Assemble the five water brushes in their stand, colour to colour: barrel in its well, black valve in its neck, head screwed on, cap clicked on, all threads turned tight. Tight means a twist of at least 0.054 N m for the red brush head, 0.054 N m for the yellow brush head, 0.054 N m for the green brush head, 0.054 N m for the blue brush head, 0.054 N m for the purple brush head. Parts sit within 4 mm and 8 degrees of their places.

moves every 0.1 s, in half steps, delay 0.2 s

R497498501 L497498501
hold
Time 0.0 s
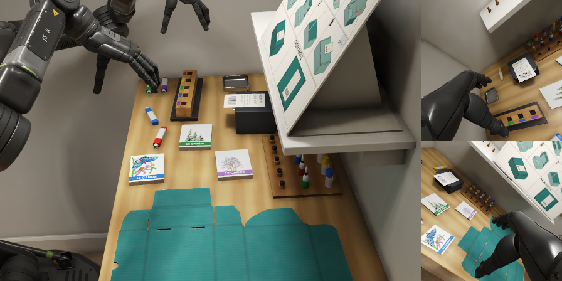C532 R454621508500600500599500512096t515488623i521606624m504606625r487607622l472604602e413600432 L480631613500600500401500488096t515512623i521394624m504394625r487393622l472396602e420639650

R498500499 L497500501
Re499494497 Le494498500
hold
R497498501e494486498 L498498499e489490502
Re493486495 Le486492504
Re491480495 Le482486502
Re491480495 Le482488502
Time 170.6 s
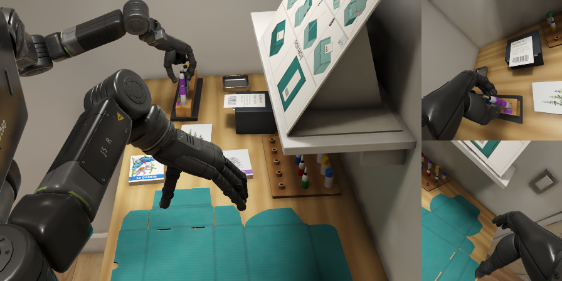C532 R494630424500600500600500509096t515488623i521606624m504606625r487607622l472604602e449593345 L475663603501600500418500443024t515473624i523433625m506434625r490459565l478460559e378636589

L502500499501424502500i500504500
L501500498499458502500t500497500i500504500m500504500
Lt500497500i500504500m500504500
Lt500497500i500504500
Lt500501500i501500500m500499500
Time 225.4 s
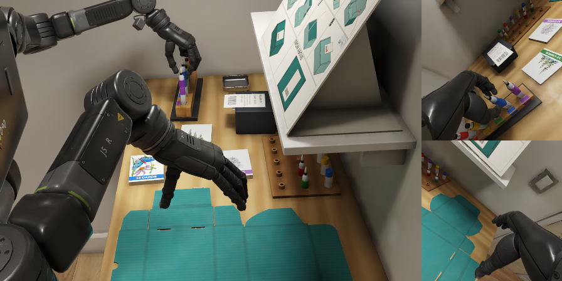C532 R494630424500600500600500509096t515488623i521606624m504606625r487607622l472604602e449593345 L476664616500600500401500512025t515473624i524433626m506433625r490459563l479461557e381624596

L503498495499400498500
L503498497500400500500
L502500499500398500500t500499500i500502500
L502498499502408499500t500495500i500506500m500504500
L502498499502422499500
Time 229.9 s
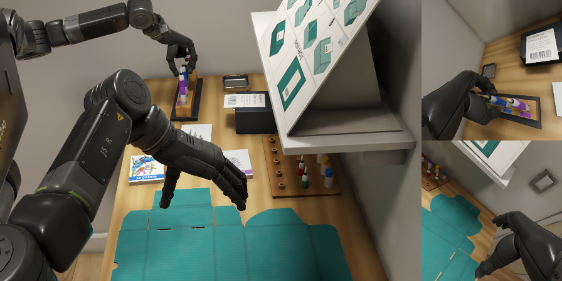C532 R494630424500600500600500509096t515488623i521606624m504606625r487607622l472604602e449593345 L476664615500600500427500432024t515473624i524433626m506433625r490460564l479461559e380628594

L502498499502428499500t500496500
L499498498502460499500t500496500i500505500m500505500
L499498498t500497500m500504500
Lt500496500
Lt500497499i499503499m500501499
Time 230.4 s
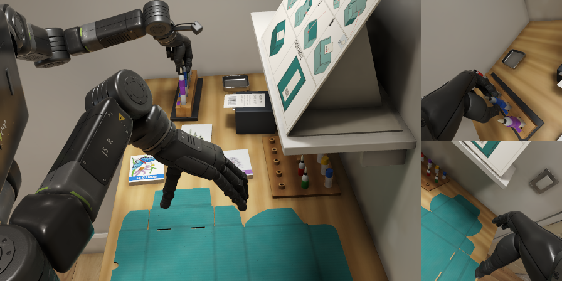C532 R494631424500600500600500509096t515488623i521606624m504606625r487607622l472604602e449593345 L476664615501600501469501405013t515468624i524440626m506439625r490460566l479461560e390632592

Lt501490497i499506498m500504498r500500498l500499498
Lt502484494i498509496m500507496r500500497l500500497
Lt502483494i498509497m499507497
Li498510497m499508497r500500497l501500497
Lr500500497
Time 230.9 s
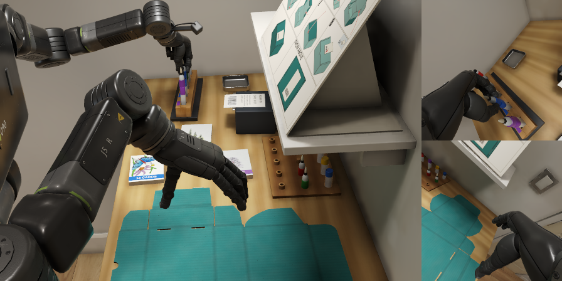C532 R494630424500600500600500509096t515488623i521606624m504606625r487607622l472604602e449593345 L476664615500600500469501405008t515465623i524441625m506442624r490460563l479461557e390632592

Li498511496l501499498
L499498498500504500500m500506497r500500497l500500498
L499498498500528500500t501485495i498509497m500505498l500500498
L499498498501558502500
L498498499499586502500t501486495m500504498r500499498l500499498e439474511
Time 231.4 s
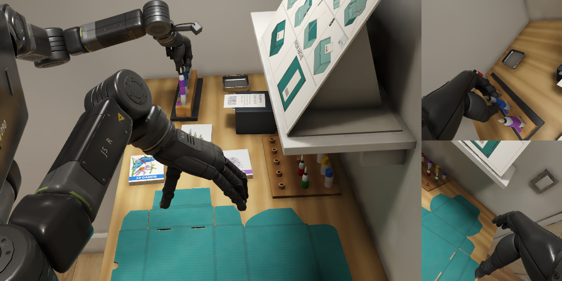C532 R494630424500600500600500509096t515488623i521606624m504606625r487607622l472604602e449593345 L476664615501600500466500406008t515466624i524442625m506443624r490460559l479460554e390632592

L498498499498600501500t501488496i499508497
L498498501499602498500m500503498
L498498501499600498500t501489497m500503499r499499499l500499499e472464512
L500498500500594500500
L500498500500592500500t501488496r499499499l500499499
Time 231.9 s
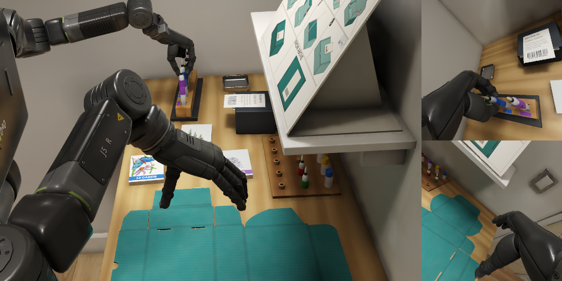C532 R494630424500600500600500509096t515488623i521606624m504606625r487607622l472604602e449593345 L475664615500600500409500459008t515465624i524442625m506443624r491459557l479459552e377626595

L500498500499592498500
L500498500499588498500
L500498500500586500500t501490497r500499500
L500498500500584500500
L500498500500584500500i498507498e592518488
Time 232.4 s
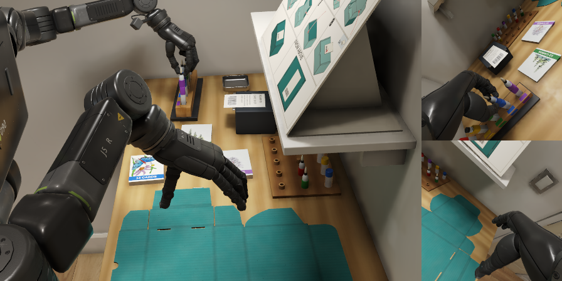C532 R494630424500600500600500509096t515488623i521606624m504606625r487607622l472604602e449593345 L475664616500600500407500537008t515465624i525442625m506442625r490458556l478458551e382619598

L502498499500580500500t501494498i499504499m500502499
L503498497502578499500t500499500i500501500m500501500
L501498498502554501500t500501500i500499500m500499500
L499496496501512502500t500501500i500498500m500498500
L498498499500472500500t500502500i500498500m500497500
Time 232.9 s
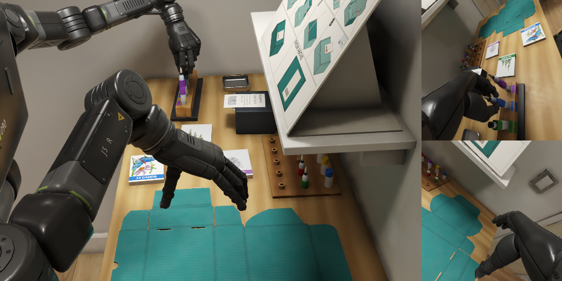C532 R494631424500600500600500509096t515488623i521606624m504606625r487607622l472604602e449593345 L476664616501600500454500589010t515467624i525441626m506442625r490457556l478458551e404621596

L496498499502446499500t500502500i500497500m500497500
L497496497502430499500t500506500i500494500m500493501r500501502l500501501
L501494496499420498500t500504500r500504504l501502505e414510505
L501496496499414498500t500503500r500502506l500501504e418520496
L499498498500408500500i499499500m501498500r500501504l501502504
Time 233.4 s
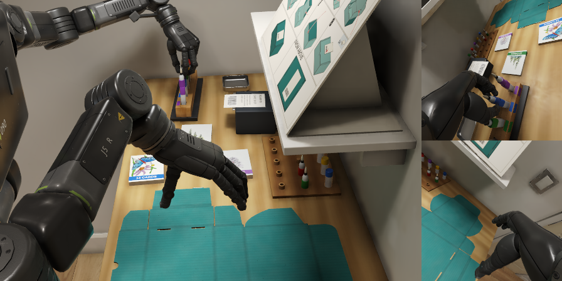C532 R494630425500600500600500509096t515488623i521606624m504606625r487607622l472604602e449593345 L475664616499600501425499567020t515471624i525436626m506436625r490458557l478459551e396621597

L499498496500402500500r500501503l500501504
L499498496500402500500r500500502l501501504e449516489
L499498496499402498500r500500502
L501498498499402498500r500500502
L503498497500400500500r500500502
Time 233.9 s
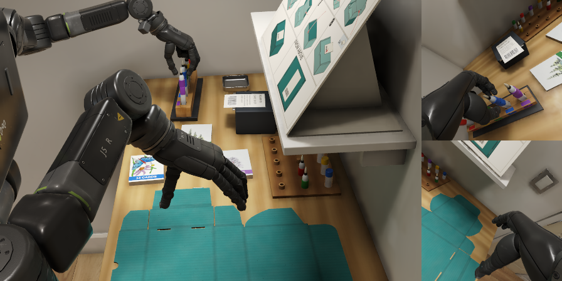C532 R494630424500600500600500509096t515488623i521606624m504606625r487607622l472604602e449593345 L475664615500600500402500481024t515473624i524434626m507433625r490460564l479461559e377626595

L503500497500400500500
L502498499500402500500t500498500i500504500m500503500r500499501e552526492
L502496499500410500500t500496500i500506500m500505500
L501496498500426500500t500496500i500506500m500505500
L499498498501456502500t500496501i500505500m500506500
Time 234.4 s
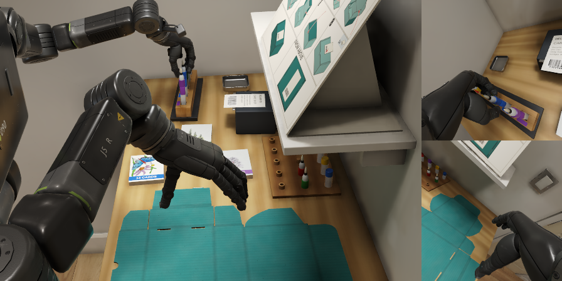C532 R494630424500600500600500509096t515488623i521606624m504606625r487607622l472604602e449593345 L476664615500600500451500413020t515471624i524437626m507435625r490460566l479461559e385631593

Lt500497501
Lt500496500
L499500498500500500500t501493497i499505498m499503498r500500499
Lt501488495i499508497m499506497r500500497l500500498
Lt501490497i499506498m500505498l501500497
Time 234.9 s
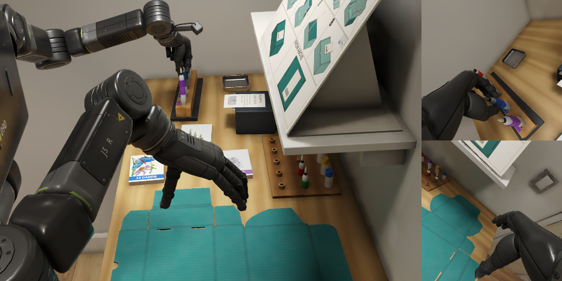C532 R494630424500600500600500509096t515488623i521606624m504606625r487607622l472604602e449593345 L476664615500600500469500405012t515468625i524441626m507440626r490460566l479461559e390633592

Lt501489497i499506498m500505498r500500497
Lr500500497l501499497
Lt501490497i499505498
L500498500500518500500t501491497m500504498r500500497l500500498
L498498501500548500500t501492497r500500497l500500498
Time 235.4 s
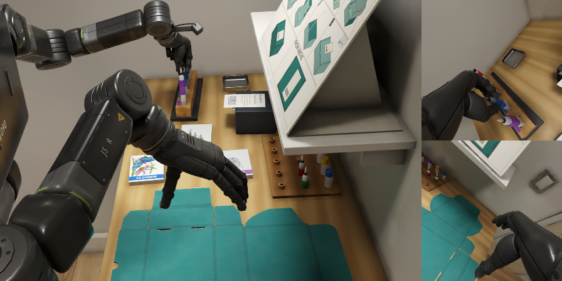C532 R494630424500600500600500509096t515488623i521606624m504606625r487607622l472604602e449593345 L476664615500600500469500405009t515466624i524443625m506441625r490460561l479461555e391633592

L498498499500576500500i499504499l500500498
L498498499500594500500t500490497i499505498r500499498l500499498
L498498499500602500500t500486496i498507498m500506498
L498498501500600500500t500484495i498509497m499507497r500499499l500499499
L500498500499598498500t501483494r500499499l500499499e483462513
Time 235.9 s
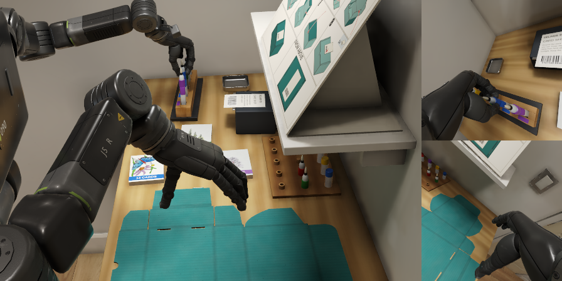C532 R494630424500600500600500509096t515488623i521606624m504606625r487607622l472604602e449593345 L475664615499600500423499437009t515466624i524443625m506441625r490460558l479460552e380628594

L502498499499594498500t501485495
L501498502499592498500t501486495i498508497m500507497r499499499l500499499
L501498502500590500500
L500498500500588500500t500487496i498507497m500506497r499499499e560496506
L500498500500586500500r500499499
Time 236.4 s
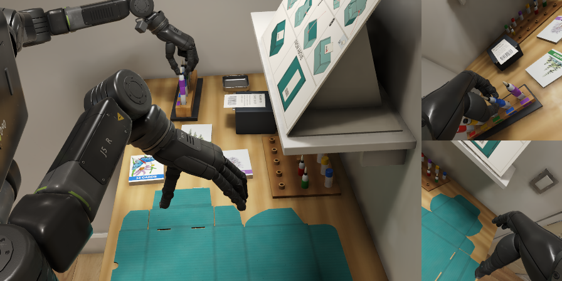C532 R494630424500600500600500509096t515488623i521606624m504606625r487607622l472604602e449593345 L475664615500600500401500517008t515465624i524443625m506441625r490458557l478458551e378620597

L502498499500582500500t500488496
L500498500500580500500t501490497i499505498m500504498
L501498498500578500500t500497499i500502500m500501500
L501496498500570500500t500501500i500499500m500499500
L501496498502530499500t500501500i500499500m500499500
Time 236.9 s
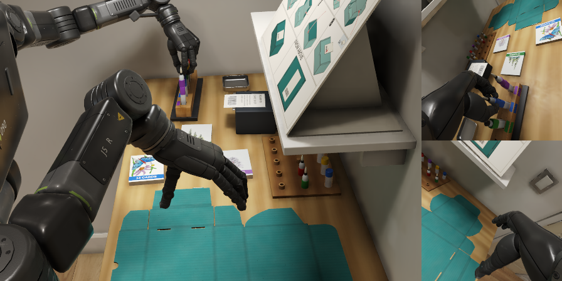C532 R494630424500600500600500509096t515488623i521606624m504606625r487607622l472604602e449593345 L475664616500600500445500583009t515466624i523442625m506441624r490457556l478458551e402620596

L500498500502486499500t500502500i500498500m500498500
L496498501500454500500t500502500i500498500m500497500
L496496499500436500500t500505500i500493500m500494500r500501502l500501501
L499494496500426500500i500493500r500501504e415508507
L501494496500420500500i500495500l500501504e418518498
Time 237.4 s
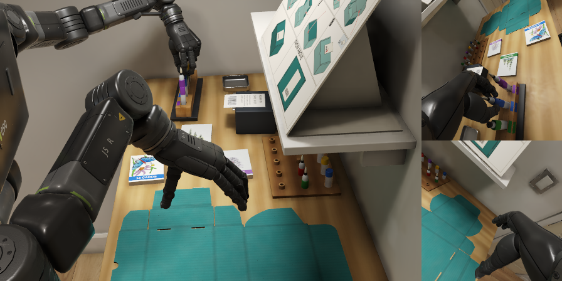C532 R494631424500600500600500509096t515488623i521606624m504606625r487607622l472604602e449593345 L476665616500600500440500580015t515469624i524440625m506438625r490457556l478458551e402621596

L499496498500414500500r500501506l501501503
L499498498500406500500l501502506e425512492
L499498496500402500500m501499500r500500504l501501504
L499500496500402500500r500500502l500501504e457518487
L501498496500404500500r500500502l500500502
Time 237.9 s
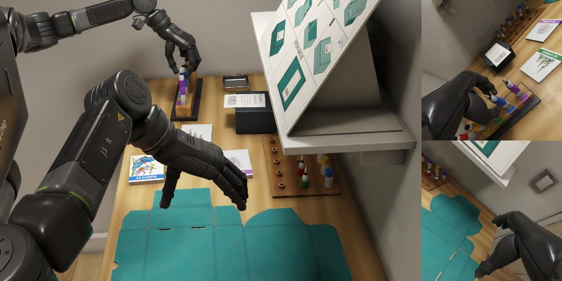C532 R494630424500600500600500509096t515488623i521606624m504606625r487607622l472604602e449593345 L476664616499600500401499516024t515473624i524434625m506434625r490459563l479461556e382623596

L501500498500402500500
L501498498500400500500
L501498498502398499500e543526492
L504496499502406499500t500496500i500504500m500504500
L504498499500416500500
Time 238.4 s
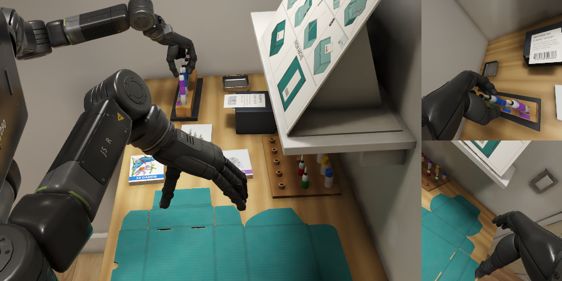C532 R494630424500600500600500509096t515488623i521606624m504606625r487607622l472604602e449593345 L475664615500600500425499434024t515473624i524434625m506433625r490459565l478461559e378627594

L502498499500440500500i500505500
Lt500497500i500505500m500504500
Lt500497500i500504500
L498498499501500502500m500504501
Lt500501500i500501500m500499500
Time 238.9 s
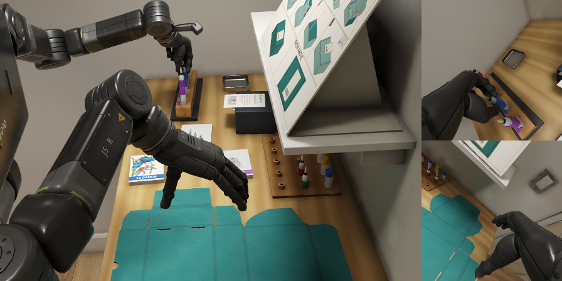C532 R494631424500600500600500509096t515488623i521606624m504606625r487607622l472604602e449593345 L476664615500600500468500405014t515468624i524440625m506438625r490459565l478461559e390633592

L499498498500500500500t501495499i499503499m500501499
L499498498500504500500t501492498i499504499m500502499r500500497l501500497
L499500498500530500500
L500500500500560500500t501493498i499505498m500503499r500500497
L498498501500584500500t501492498i499507498m499504499r500500497l501499498
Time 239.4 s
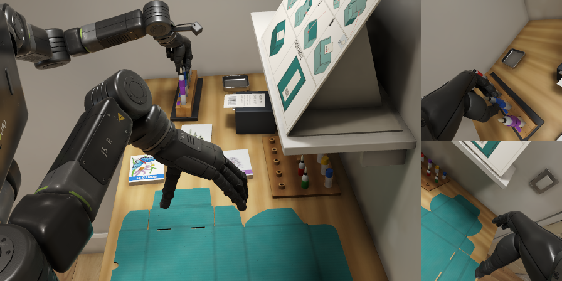C532 R494631424500600500600500509096t515488623i521606624m504606625r487607622l472604602e449593345 L476664615500600500465500406011t515466624i523441626m507440625r490459564l479461558e390633592

L498498499500598500500t501490497i499508498m499504498l501499498
L498498501500600500500t501488496i499508497m500505498r500500497l500499498
L498498501500596500500t501485495i499509497m500505498r500500497l500500498
L500498500499592498500t501484494i498510496m500506497l500500498
L500498500499592498500t501483494r500499497l500499498
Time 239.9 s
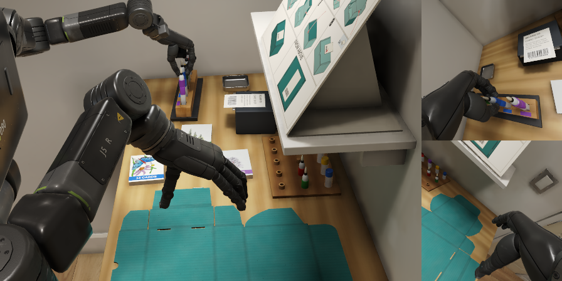C532 R494630424500600500600500509096t515488623i521606624m504606625r487607622l472604602e449593345 L475664615499600500409499458009t515466624i524442625m506442624r490459560l479460554e377625595

L500498500500590500500t501484494
L500498500500590500500l500499499
L502498499498586501500
L501498502500584500500r499499499l500499499
L500498500500582500500
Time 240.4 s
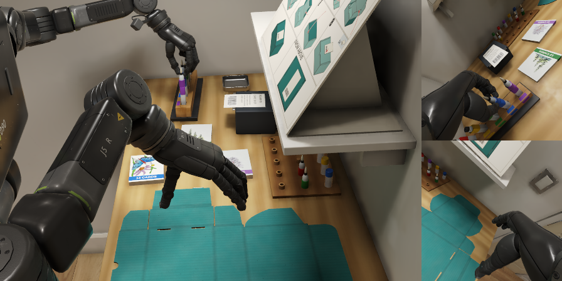C532 R494630424500600500600500509096t515488623i521606624m504606625r487607622l472604602e449593345 L475664616500600500407500537008t515465624i524442625m506441624r490458557l479459552e382619598

L499498498500580500500t501490497i499506498m500504499r500499500e596516485
L501498498502578499500t500498500i500501500m500501500r501501500l500501501
L501498498502560499500t500501500i500499500m500499500
L501496498500518500500t500501500i500498500m500498500r500501500
L499498498501474502500t500502500i500498500m500497500
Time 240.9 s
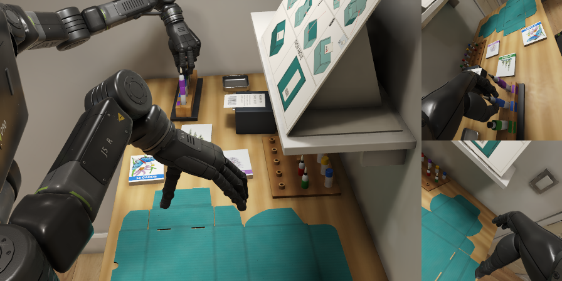C532 R494630424500600500600500509096t515488623i521606624m504606625r487607622l472604602e449593345 L476665616501600500453500588010t515466624i524441626m506441624r490458556l478459551e404621596

L498498499501446502500t500502500i500498500m500497500
L497496497500432500500t500505500i500494500m500495500r500501502l501500502
L499494496501422498500m500496501r500501506l501501504e408506507
L499494496501414498500m500497501l500501503e413514500
L499496498500408500500t500502500m500498501l501502503
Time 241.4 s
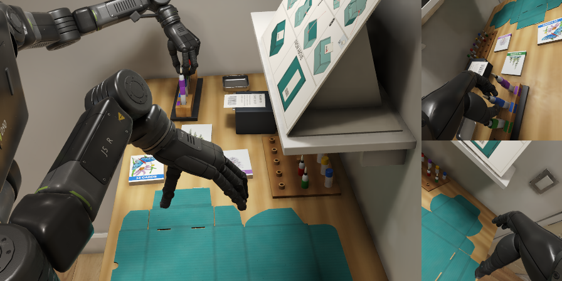C532 R494630425500600500600500509096t515488623i521606624m504606625r487607622l472604602e449593345 L475665616499600500427499568019t515470624i524436625m506436624r490459558l478459553e397621597

L499500498500402500500r500500502l501502503
L501498496500402500500r500500502e447514490
L500498494499404498500r500500502l500500502
L501500496499402498500r500500502
L501500498500402500500r500500502
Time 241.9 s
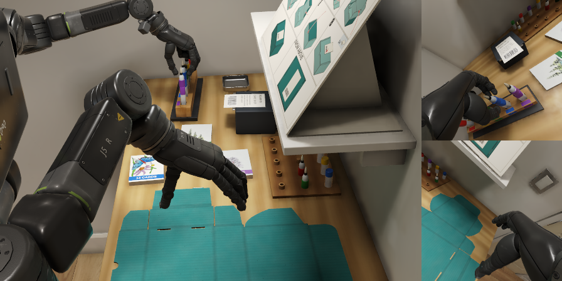C532 R494630424500600500600500509096t515488623i521606624m504606625r487607622l472604602e449593345 L476664615500600500400500491024t515473624i524433625m506433625r490460564l479462558e378624596

L502498499500398500500l500499501
L502496499500400500500t500499501i499503500m500502500e552526492
L502498499500408500500t500496501i499506500m500505500
L501498498500424500500t500496500m500505500
L502498499500454500500t500494500i500506500m500505500
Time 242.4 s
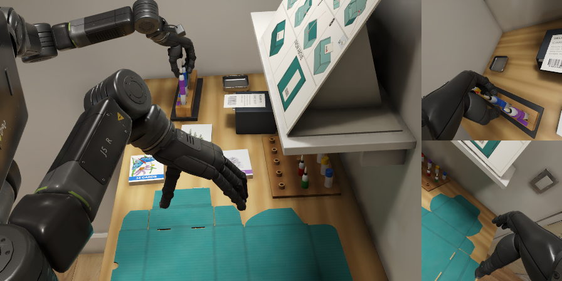C532 R494630424500600500600500509096t515488623i521606624m504606625r487607622l472604602e449593345 L476664615500600500443500418023t515473624i524435626m506434625r490460566l479461559e382629594

L501498498501482502500t500497499i500501499m500501499
L499498498501496502500t501491498i500504499m500503499r500500499l500500499
Lt501485495i499507497m500506497r500500497l500500497
Lt501490497i499506498m500505498l501500497
Li499506498r500500497
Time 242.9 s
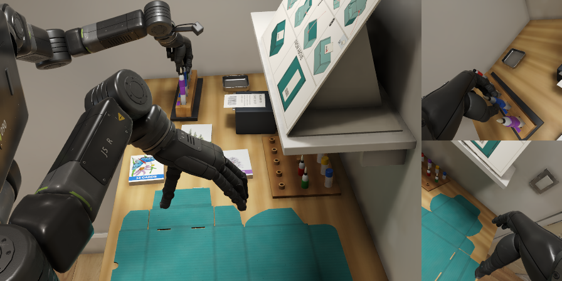C532 R494630424500600500600500509096t515488623i521606624m504606625r487607622l472604602e449593345 L476664615500600500469500405011t515466624i524440625m506440625r490460565l479461559e391633592

L499498498500502500500t501490497i499507498m500505498r500500497l501499498
L500498500500524500500l500500498
L498498501500552500500r500500497l500500498
L498498499500576500500r500500497l500500498
L498498499500592500500
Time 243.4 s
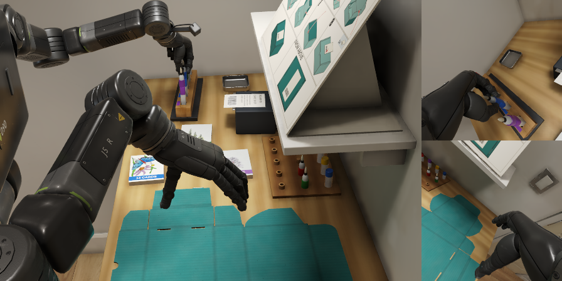C532 R494631424500600500600500509096t515488623i521606624m504606625r487607622l472604602e449593345 L476664615500600500453500412009t515465624i524441625m506441624r491460560l479460555e386631593

L498498499500598500500t502487496i498507498m500505498r499499498l500499498
L500498500499598498500t502485494i498508497m499506497
L500498500499594498500t501483494i498509497m499507497r500499498
L500498500500592500500t499484494i498510496r500499499l500499499
L500498500500594500500i498511496e530484510
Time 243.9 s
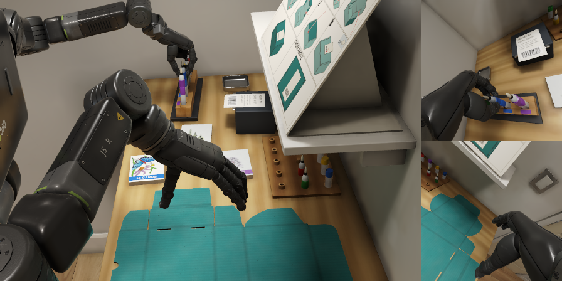C532 R494630424500600500600500509096t515488623i521606624m504606625r487607622l472604602e449593345 L476665615500600500405500469008t517465624i524440625m506442624r490459558l479459552e376625595

L500498500500596500500m501505498r500499499l500499499
L502498499499588498500
L499496498499568498500t495485494r500499499
L499496498500544500500
L499496496501526502500t493485495i498512496m500503499r499499500
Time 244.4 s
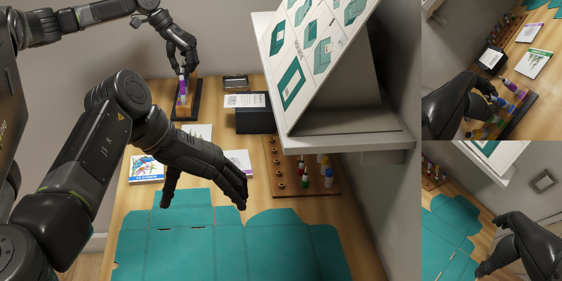C532 R494630425500600500600500509096t515488623i521606624m504606625r487607622l472604602e449593345 L476665616500600500411500546007t520464623i524440625m506444623r490458556l478458551e385620598

L499496496500518500500
L497496497500496500500t492485494i498513495m500501499
hold
hold
L499496498t492486494
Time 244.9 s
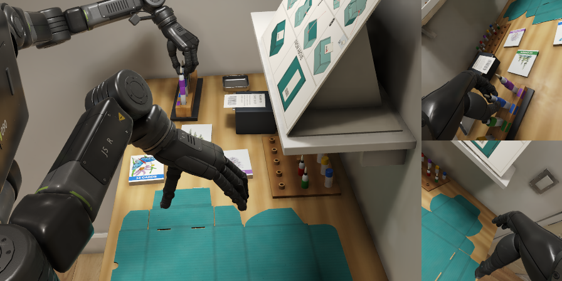C532 R494631424500600500600500509096t515488623i521606624m504606625r487607622l472604602e449593345 L476665616500600500418500557007t519463624i524439626m506445623r490457556l478458551e390621598

hold
L499496498500496500500
L499496498500484500500
L499498498502470499500
L499496496502458499500
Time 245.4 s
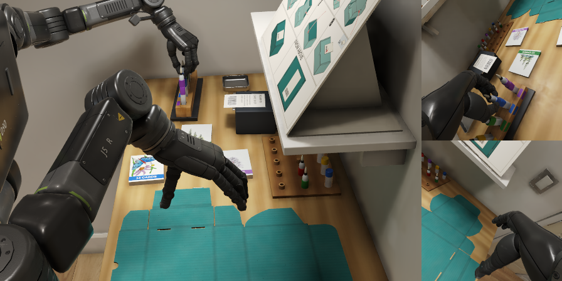C532 R494630424500600500600500509096t515488623i521606624m504606625r487607622l472604602e449593345 L476665616500600500415500552007t516464623i524439625m506444623r490457556l478458551e388620598

L499496496500454500500
L499496498500456500500
L499496498500464500500t498491497i499508498m500503499
L501496498499480498500t501498500i500501500m500501500
Lt502501500i500498500m500500499
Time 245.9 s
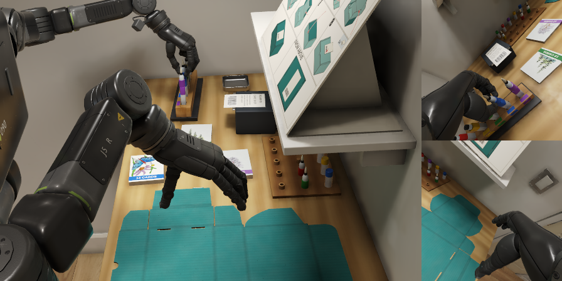C532 R494630424500600500600500509096t515488623i521606624m504606625r487607622l472604602e449593345 L476664616500600500402500518007t512464623i524441625m506442624r490457556l478458551e379619598

Lt502501500i500497500m500499500
L499498498t501501500i499497500m500498500
Lt501502500i500497500m500497500
Lt501507500i500493500m500492500r500501502l500501501
Lt501508500i500494500m500492501r500501504l501503503
